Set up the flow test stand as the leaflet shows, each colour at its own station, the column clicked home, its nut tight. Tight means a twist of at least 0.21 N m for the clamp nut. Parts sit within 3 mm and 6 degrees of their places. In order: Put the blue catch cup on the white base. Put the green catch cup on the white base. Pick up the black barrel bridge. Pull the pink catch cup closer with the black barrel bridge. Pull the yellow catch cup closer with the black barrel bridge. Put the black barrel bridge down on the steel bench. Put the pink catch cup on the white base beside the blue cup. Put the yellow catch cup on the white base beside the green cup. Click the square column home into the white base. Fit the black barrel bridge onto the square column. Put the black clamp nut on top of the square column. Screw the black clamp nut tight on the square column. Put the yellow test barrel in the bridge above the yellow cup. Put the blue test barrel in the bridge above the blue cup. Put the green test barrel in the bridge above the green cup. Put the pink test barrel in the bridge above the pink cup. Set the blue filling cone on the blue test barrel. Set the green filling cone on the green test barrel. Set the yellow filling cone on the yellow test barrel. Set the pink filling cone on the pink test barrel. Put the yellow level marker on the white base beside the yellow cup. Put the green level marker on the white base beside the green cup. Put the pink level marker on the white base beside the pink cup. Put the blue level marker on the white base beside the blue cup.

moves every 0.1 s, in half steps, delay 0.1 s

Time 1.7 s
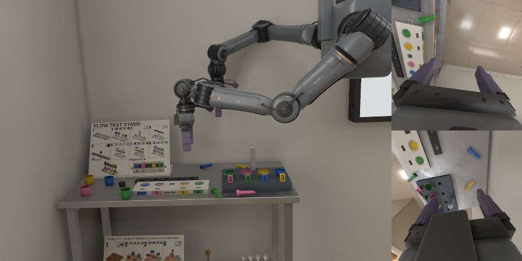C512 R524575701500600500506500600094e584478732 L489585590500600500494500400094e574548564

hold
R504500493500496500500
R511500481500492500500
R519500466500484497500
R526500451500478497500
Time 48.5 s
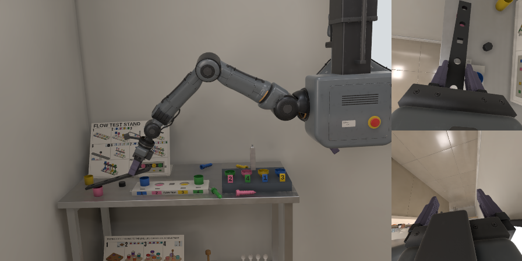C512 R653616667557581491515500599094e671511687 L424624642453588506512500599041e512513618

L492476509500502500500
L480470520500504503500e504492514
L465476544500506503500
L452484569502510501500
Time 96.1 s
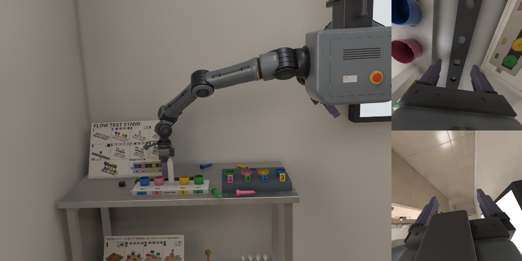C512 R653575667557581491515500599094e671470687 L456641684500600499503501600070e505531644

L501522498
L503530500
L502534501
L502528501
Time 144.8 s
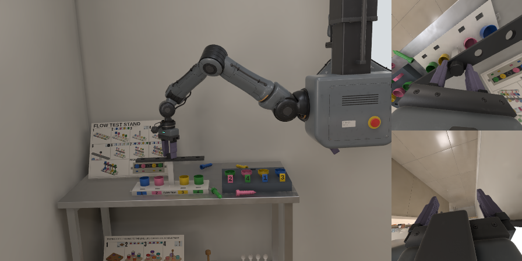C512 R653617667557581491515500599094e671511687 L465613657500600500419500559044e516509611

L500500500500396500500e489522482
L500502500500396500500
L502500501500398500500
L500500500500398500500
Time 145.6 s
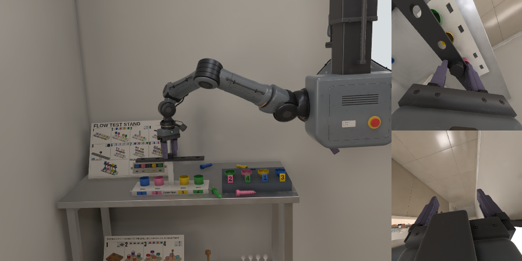C512 R653617667557581491515500599094e671511687 L465613658500600500442500419044e511521603

L500500500500404500500
L500500500500440500500
hold
L500500500
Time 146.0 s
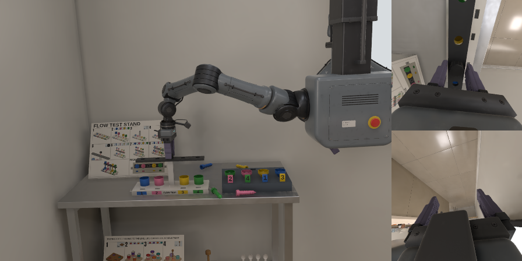C512 R653617667557581491515500599094e671511687 L465613658500600500484500401044e510524602

L500500500500500500460
L500500500500500500460
L500500500500500500460
hold
L500500500500500500460
hold
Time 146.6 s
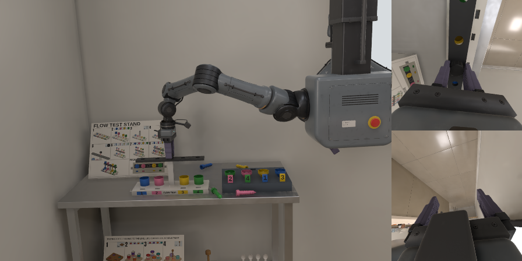C512 R653617667557581491515500599094e671511687 L465613658500600500484500401031e510524602

L500500500500508500500
L500500500500546500500
L500500500500588500500e509474511
L500500500500606500500
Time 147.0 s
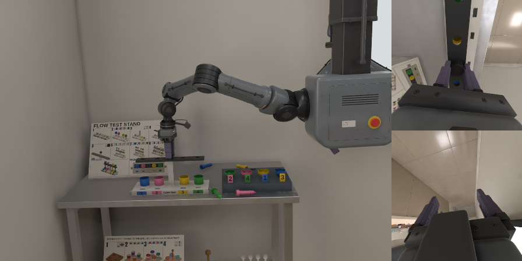C512 R653617667557581491515500599094e671511687 L465613658500600500470500405031e510523602

L500500500500608500500
L500500500500608500500
L500500500500608500500
L500500500500608500500
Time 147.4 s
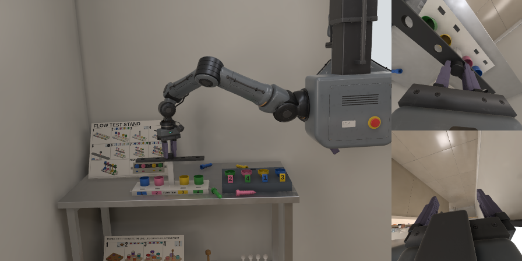C512 R653617667557581491515500599094e671511687 L465613658500600500406500466031e513515606

L500500500500608500500
L500500500500610500500
L500502500499610502500e515468529
L500502500499608502500
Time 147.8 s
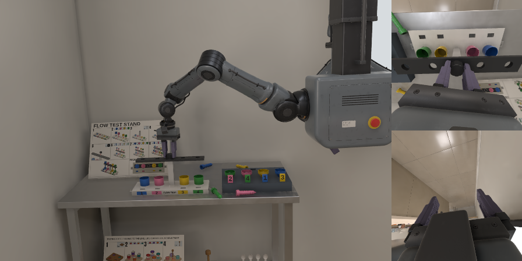C512 R653617667557581491515500599094e671511687 L465613658500600501411500546031e516509610

L500502500499608502500
L500502500499608502500
L501502498499608502500
L501502498499608502500
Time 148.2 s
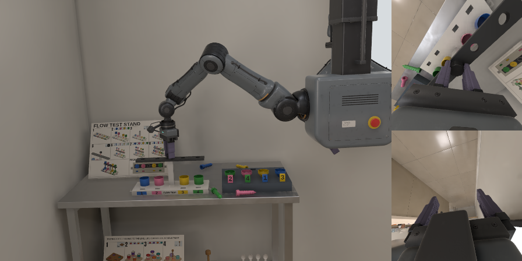C512 R653617667557581491515500599094e671511687 L465613658500600500473500596031e519504616

L500502500499610502500
L501502498500610500500
L501502498500608500500e519478540
L501502498499608502500
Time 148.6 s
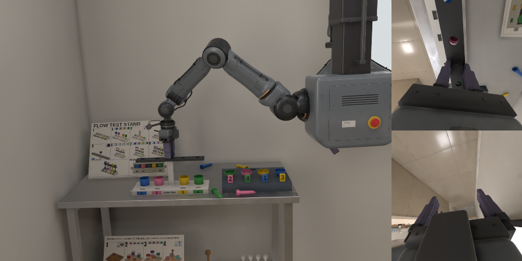C512 R653617667557581491515500599094e671511687 L465613658500600500553500585031e522499624

L501502498499608502500
L501502498500608500500
L501502498500608500500
L501502498499608502500
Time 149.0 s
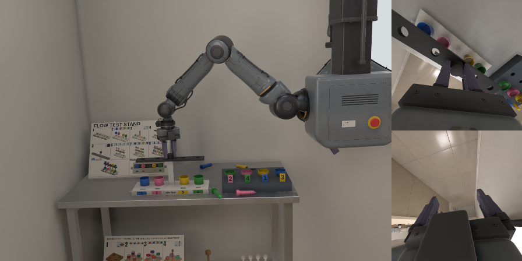C512 R653617667557581491515500599094e671511687 L465613658500600500598500519031e526496632

L501502498500600500500
L501502498500562500500
L500502500500522500500
L500502500500504500500
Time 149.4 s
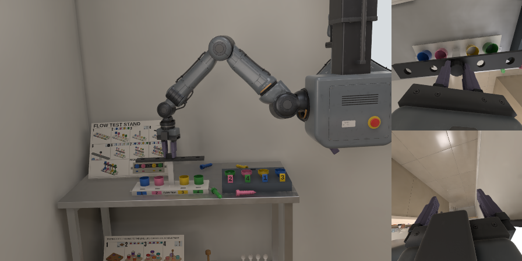C512 R653617667557581491515500599094e671511687 L465613658500600500592500461031e527496637

hold
hold
L501508498
L501512498500502500500
L501514498500522500500
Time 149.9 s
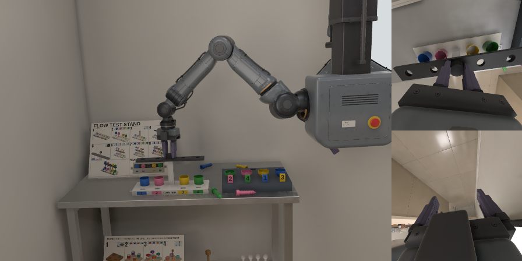C512 R653617667557581491515500599094e671511687 L465613658500600500592500460031e527496637

L501514498500544500500
L501514498500556500500
L501514498502558501500
L501514498502556501500
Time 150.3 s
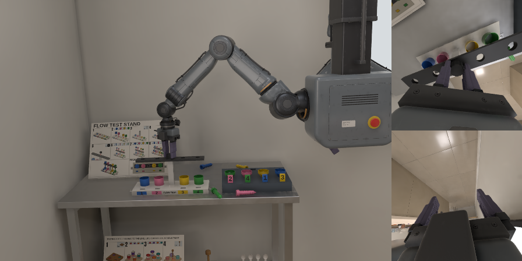C512 R653617667557581491515500599094e671511687 L465613658500600500573500432031e529496641

L500514500500556500500
L500514500500558500500
L500514500502554501500
L500514500502532501500
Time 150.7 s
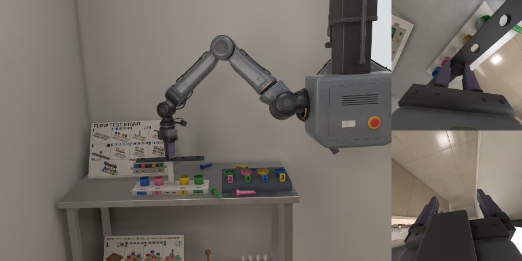C512 R653617667557581491515500599094e671511687 L465613658500600500538500408031e530497646

hold
L500514500500502500500
hold
hold
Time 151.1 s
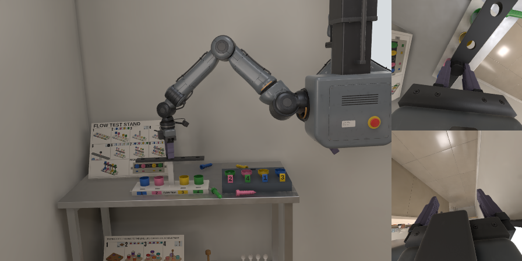C512 R653617667557581491515500599094e671511687 L465613658500600500529500404031e530497647

L500514500500514500500
L500514500502528501500
L500514500502534501500
L500512500500532500500
